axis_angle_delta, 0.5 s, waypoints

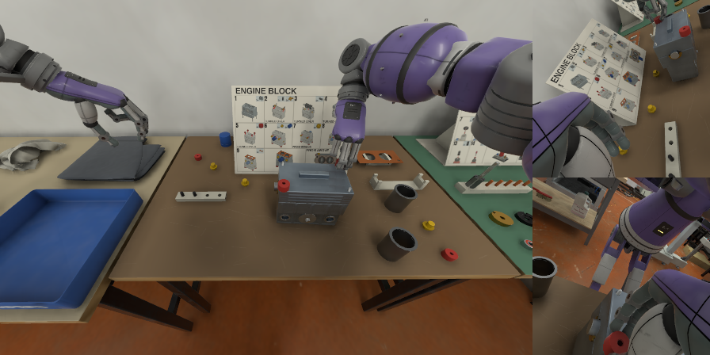R 534 -195 978, -3 -2 -100, -96 29 3, 22, tips 14 29 124, 24 65 125, 6 67 126, -10 40 66. L 537 322 1042, 0 0 -100, -50 86 0, 38, tips 15 -21 124, 23 -73 126, 7 -74 125, -10 -40 66. Base. Head 0 45. Camera 182 0 1266, 71 0 -71, 0 -100 0

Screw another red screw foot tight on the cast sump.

right position: -0.1 0.0 -0.1; rotation: 0.00 0.00 -1.00 53.9; gripper: 0.3; thumb: 0.5 3.7 -1.7; index: -0.3 -1.8 -0.7; middle: -0.1 -2.0 -1.0; ring: 0.0 0.0 -0.3
left position: 0.0 0.0 0.0; index: 0.0 0.0 0.0; middle: 0.0 0.0 0.0; ring: 0.0 0.0 0.0
head: 0.0 -0.1
